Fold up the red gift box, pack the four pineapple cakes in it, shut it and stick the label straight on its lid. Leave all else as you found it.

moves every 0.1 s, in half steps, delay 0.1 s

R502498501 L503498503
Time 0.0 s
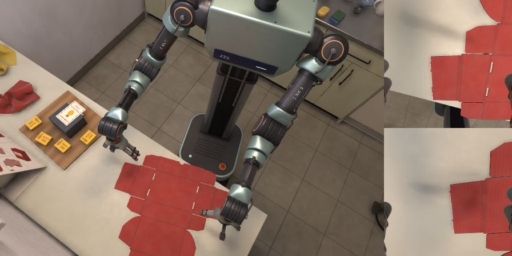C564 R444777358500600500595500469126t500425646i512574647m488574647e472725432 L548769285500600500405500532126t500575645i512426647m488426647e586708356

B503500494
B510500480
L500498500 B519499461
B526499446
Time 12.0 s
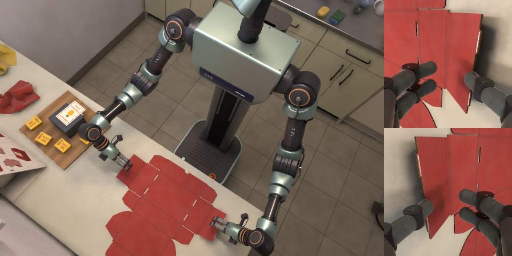C564 R448789345551580467567440457028t500475646i512520647m488520647e467744426 L548789282450580532568559457030t500526646i512480647m488480647e612743335

R541480475 L460480528t500486497
R532486476499500498500 L464486521503500505500t500493499
R495480482496502501500t500499501 L485480487496498507500t500500501
R462474480490504505500t500494502 L499474454489496507500t500507502
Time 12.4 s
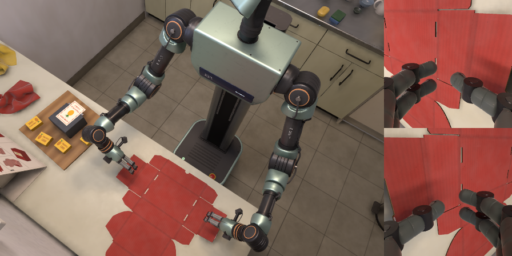C564 R454785340551579467567439457016t500488643i512520647m488520647e471745424 L541785286448579532566561457015t500511643i512480647m488480647e609744337

R455482463486506510500t500492502 L483484440485494508500t500509503
R470502441486506512500t500492502 L452502446483492507500t500509502
R484514424486506512500 L431514452481492507500
R491522420486506512500 L424518462481494507500
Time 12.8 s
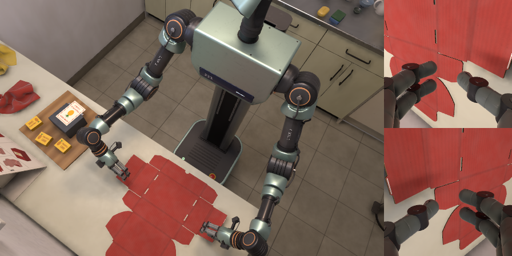C564 R446783330544579458570440460023t500480645i512520647m488520647e468743419 L534784274443579521565560453023t500520645i512480647m488480647e606742332

R501538434490506512500 L423516491488496507500
R511548449493504508500 L419514519492496506500
R511532476 L423510541496498505500
R506510494 L426512551498498506500
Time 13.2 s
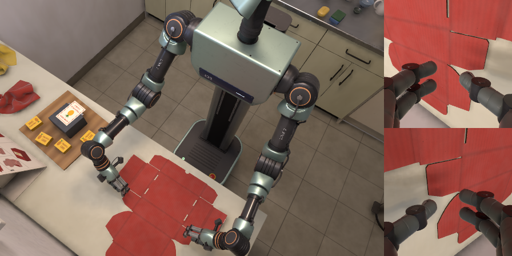C564 R446792317538579452572442462025t500478646i512520647m488520647e471740410 L518787272439578514564559451025t500522645i512479647m488479647e594742333

L434522551500500506500
L444534546501500509500
L452544540503500511500
L463546533501500511500
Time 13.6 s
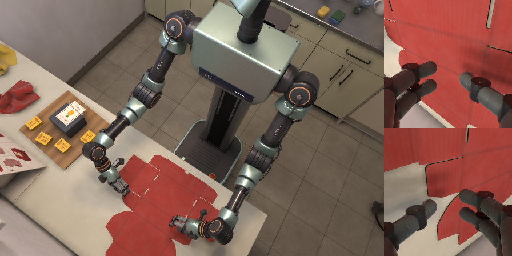C564 R446792317538579452572442462025t500478646i512520647m488520647e472740409 L504793282435575514561562451025t500522645i512480647m488479647e586744341

L479542521500500506500
L495536509
L504532501
L506534502t500503502
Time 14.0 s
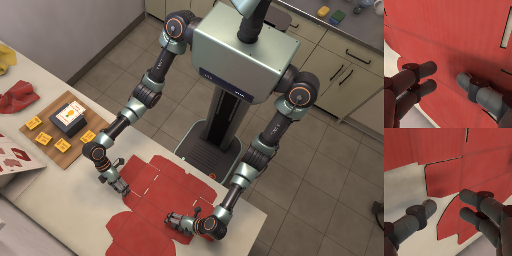C564 R446792317538579451572442462025t500478646i512520647m488520647e472740409 L500801285432572514558565451020t500517643i512480647m488479647e583744343

L505528506t500508504
Lt500513506
Lt500517507
L499518510t500520507
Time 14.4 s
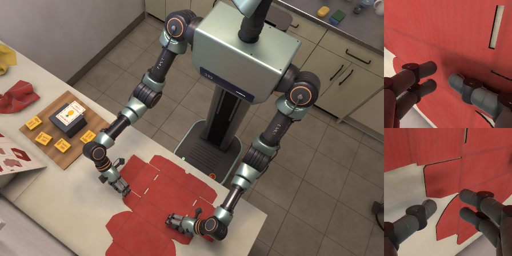C564 R447792317538579451572442462025t500478646i512520647m488520647e472740409 L501802284432572514558565451013t500509640i512480647m488479647e583743342

Lt500523508
Lt500525508
Lt500528508
Lt500529508
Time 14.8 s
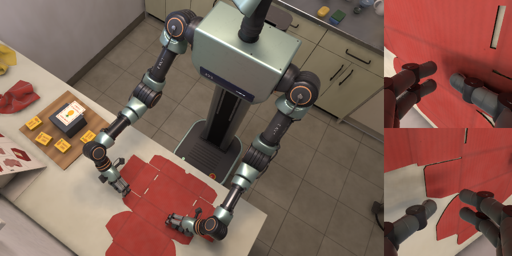C564 R447792317538579451572442462025t500478646i512520647m488520647e472740408 L501802284432572514558564451014t500511642i512480647m488479647e583743342

R497502497 Lt500531507
R495502494 Lt500533507
Lt500534506
Lt500535506
